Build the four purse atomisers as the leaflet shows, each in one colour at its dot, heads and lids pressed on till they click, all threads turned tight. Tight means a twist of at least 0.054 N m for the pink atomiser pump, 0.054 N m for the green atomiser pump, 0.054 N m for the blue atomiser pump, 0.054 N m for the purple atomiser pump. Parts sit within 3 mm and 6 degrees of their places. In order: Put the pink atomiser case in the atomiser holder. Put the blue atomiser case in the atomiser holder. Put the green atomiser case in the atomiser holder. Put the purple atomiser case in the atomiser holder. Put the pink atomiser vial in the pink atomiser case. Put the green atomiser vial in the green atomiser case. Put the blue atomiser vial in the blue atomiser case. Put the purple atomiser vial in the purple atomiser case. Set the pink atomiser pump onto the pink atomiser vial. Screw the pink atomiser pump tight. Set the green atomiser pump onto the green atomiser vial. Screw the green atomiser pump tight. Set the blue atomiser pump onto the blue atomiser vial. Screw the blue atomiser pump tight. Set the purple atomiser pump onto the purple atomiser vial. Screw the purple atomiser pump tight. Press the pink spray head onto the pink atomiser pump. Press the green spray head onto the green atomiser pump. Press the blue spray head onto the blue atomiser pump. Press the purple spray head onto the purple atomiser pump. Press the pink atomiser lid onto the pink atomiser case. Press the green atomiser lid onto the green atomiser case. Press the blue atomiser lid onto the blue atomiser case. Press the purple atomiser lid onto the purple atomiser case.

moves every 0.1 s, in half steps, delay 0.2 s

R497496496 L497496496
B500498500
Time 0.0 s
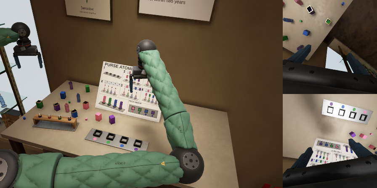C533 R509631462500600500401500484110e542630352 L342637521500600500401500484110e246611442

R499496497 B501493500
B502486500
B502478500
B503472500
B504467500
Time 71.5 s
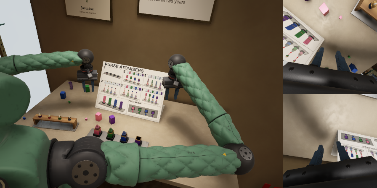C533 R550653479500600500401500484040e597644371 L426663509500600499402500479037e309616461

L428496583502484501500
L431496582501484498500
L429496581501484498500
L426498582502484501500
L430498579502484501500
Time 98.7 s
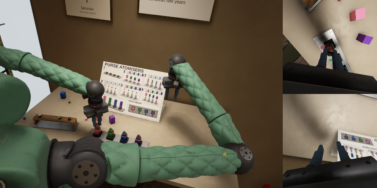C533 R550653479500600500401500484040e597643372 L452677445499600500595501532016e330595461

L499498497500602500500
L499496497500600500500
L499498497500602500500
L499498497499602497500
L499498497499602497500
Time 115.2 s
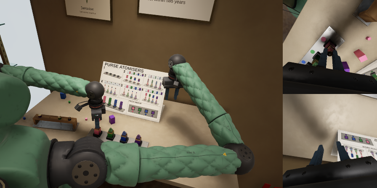C533 R550653479500600500401500484040e597643372 L452678445499600500476500597016e328620465

hold
hold
L499498497501500498520
hold
L499496497500500500500
hold
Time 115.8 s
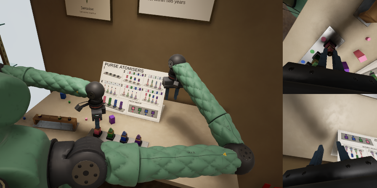C533 R550653479500600500401500484040e597643372 L452678445499600500475499597016e328620465

hold
L496498498
L496498498500494500500
L499498497500474500500
L499496497500448500500
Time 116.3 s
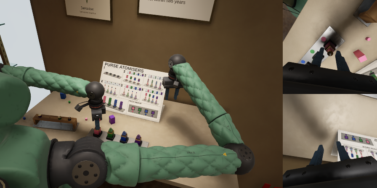C533 R550653479500600500401500484040e597643372 L452678445499600500473500596036e328620465

L499496497500422500500
L498498499500402500500
L497498496500394500500
L497498496500394500500
L499496497500392500500
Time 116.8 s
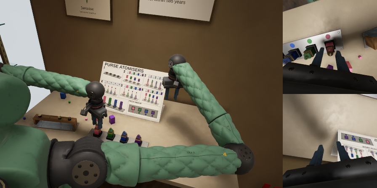C533 R550653479500600500401500484040e597643372 L452678445499600499414500552036e328619464

L498496499502392501500
L498496499502392501500
L499498497501396498500e507490499
L499498497501394498500
L497496496500394500500
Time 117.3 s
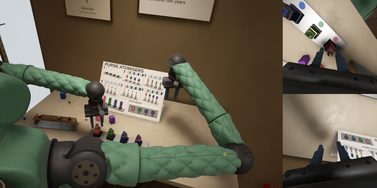C533 R550653479500600500401500484040e597643372 L452678445500600499417499445036e328615464

L499496497500394500500
L499492497500406500500
L499476497500450500500
L494456499501482498500
L486436502501494498500
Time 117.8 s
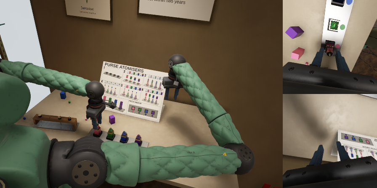C533 R550653479500600500401500484040e597643372 L452675445500600499476499403036e328611464

L468428506500488500500
L439452515500478500500
L419478520500470500500e426488483
L410492525499466502500e418490480
L410496525501464503500
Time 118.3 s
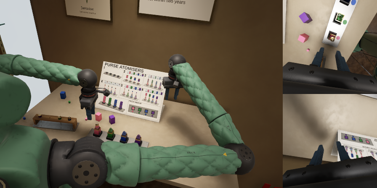C533 R549653479500600500401500484040e597643372 L438663449501600500495500400036e314604460

L413498522502466501500
L412496524500464500500
L410498525499464502500
L413502522499466502500
L416508521500468500500
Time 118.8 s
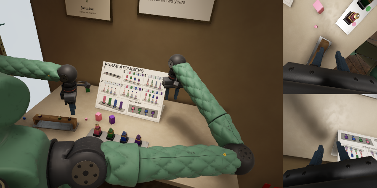C533 R550653479500600500401500484040e597644371 L414664456500600500529500404036e290603452

L429514518502472501500
L446522514501480503500
L462530508499486502500e474516489
L478528505500492500500
L491520500
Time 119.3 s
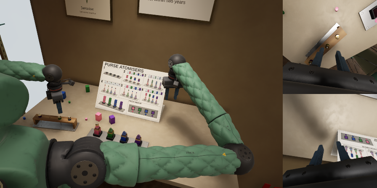C533 R550653479500600500401500484040e597644371 L399669460500600499547500412036e274606444

L496512498500498500500
hold
hold
L499512497
L499526497
